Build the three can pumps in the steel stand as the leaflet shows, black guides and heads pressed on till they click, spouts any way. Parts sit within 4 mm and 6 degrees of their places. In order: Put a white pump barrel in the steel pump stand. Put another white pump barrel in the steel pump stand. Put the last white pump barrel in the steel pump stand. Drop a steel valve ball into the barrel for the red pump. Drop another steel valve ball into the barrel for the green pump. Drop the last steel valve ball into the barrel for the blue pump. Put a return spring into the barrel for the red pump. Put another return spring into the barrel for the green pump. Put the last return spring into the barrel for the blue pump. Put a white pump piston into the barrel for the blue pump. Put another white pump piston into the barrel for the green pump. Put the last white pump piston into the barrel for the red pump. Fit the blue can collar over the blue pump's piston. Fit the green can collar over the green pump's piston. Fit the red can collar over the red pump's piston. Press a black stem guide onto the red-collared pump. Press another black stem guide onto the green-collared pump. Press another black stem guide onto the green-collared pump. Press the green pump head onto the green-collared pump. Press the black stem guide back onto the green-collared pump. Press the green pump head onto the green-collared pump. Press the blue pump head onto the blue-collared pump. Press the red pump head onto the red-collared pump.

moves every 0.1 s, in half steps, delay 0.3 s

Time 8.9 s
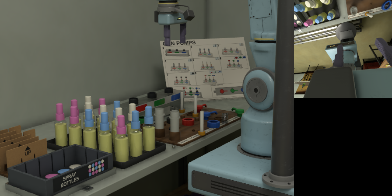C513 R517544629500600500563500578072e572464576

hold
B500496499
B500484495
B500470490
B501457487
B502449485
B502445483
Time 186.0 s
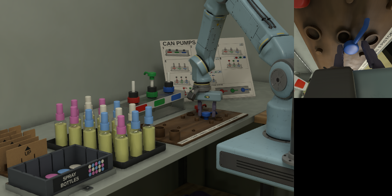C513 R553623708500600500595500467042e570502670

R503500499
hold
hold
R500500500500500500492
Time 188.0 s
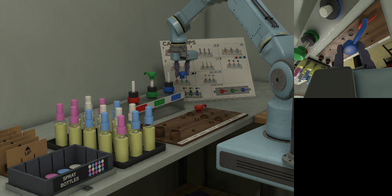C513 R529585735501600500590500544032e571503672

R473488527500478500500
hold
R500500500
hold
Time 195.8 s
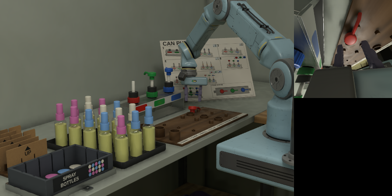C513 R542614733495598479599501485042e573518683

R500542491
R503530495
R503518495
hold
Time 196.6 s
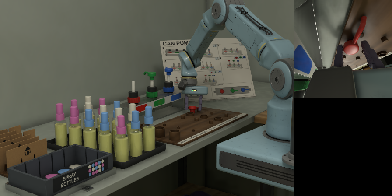C513 R542623731495598479599501484042e573521684

hold
hold
hold
R501500498500500500490
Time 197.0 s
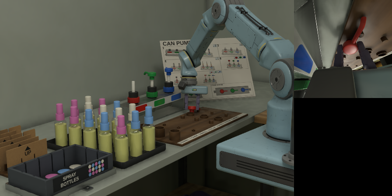C513 R542622731495598479599501484032e573521685

hold
R500500500
hold
hold
hold
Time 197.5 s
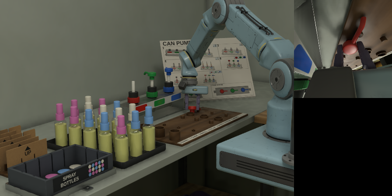C513 R542622731495598479599501484032e573521684

hold
R498472499
R494440495500498500500
R476422481502496501500
R454422466504494500500
R440424455506490501500
R434428452506488501500
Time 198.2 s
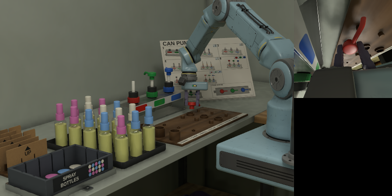C513 R541614730495598480599502485032e572514680

R432430453507486499500
R430434452507486499500
R430438452509486500500
R425438452509484500500
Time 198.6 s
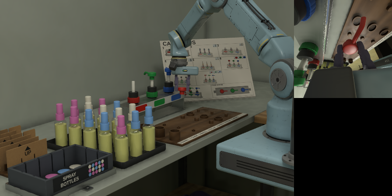C513 R527597721496599484600502492032e566503669

R420444454509484500500
R417454457507486499500
R408464461507484499500
R404478464507484499500
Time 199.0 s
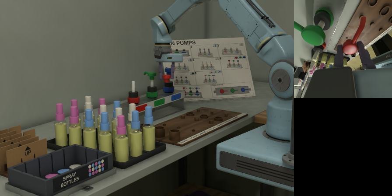C513 R511583711499600490600502504032e559498659

R415498474506488501500
R432510480506490501500
R461510490
hold
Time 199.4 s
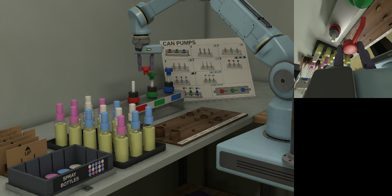C513 R491577703500600496599500516032e548502654

hold
hold
R500514500e503504508
R502528501503500499500
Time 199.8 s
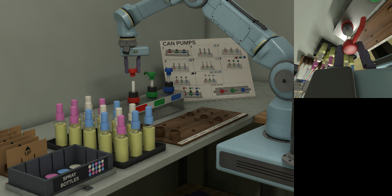C513 R484578701500600498598500519032e545505653

R501530503
R500522500
R500518500
R500518500
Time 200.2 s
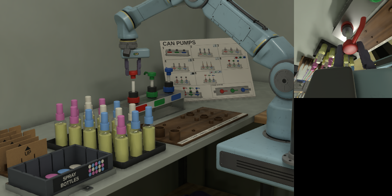C513 R484582701501600499598500519032e545506655

R500520500
R501522498
R501528498
R501536498
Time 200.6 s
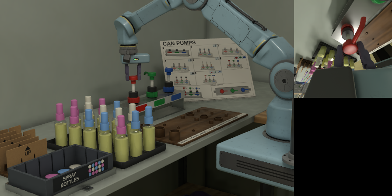C513 R484586701500600499598500519032e544507655

hold
R502534501
hold
hold
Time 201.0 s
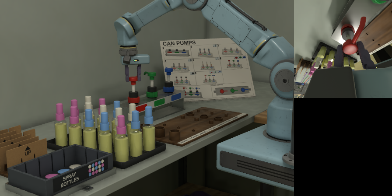C513 R484586701500600500598500519032e544507655

R500516500
R500500500497500501510
R500496500497500501509
hold
hold
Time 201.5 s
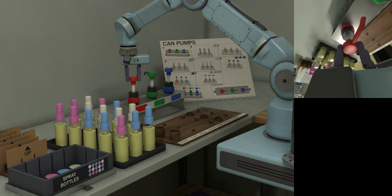C513 R484586701501600500598499519032e544507655

hold
hold
R499476497
R502454496500500500531
R525446494
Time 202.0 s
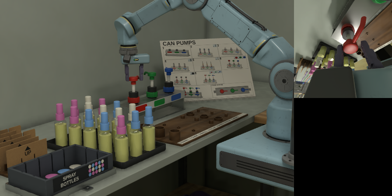C513 R484586701500600499598500519041e545507655

R553454492
R574458490
R580464486
R572472484
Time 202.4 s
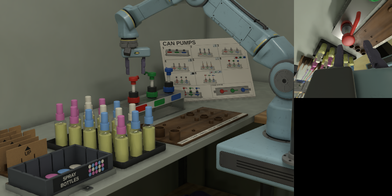C513 R487577700500600499598500519058e550499652

R558480486
R531490491
hold
hold
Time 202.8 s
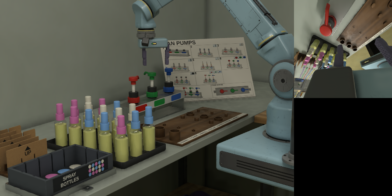C513 R503570697500600499598500519072e561487647

hold
hold
hold
hold
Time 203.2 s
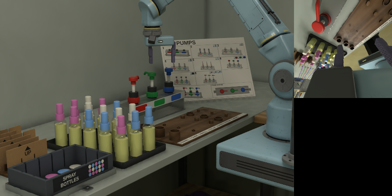C513 R506569696500600499598500519072e562487646

hold
hold
hold
hold
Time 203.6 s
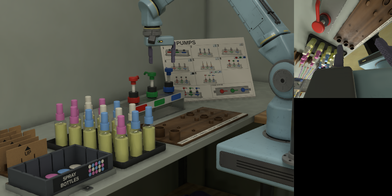C513 R506569696500600499598500519072e562487646

hold
hold
hold
hold
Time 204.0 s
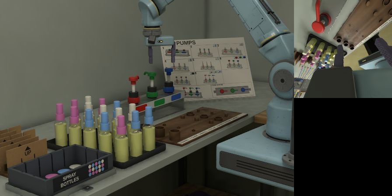C513 R506569696500600499598500519072e562487646

done
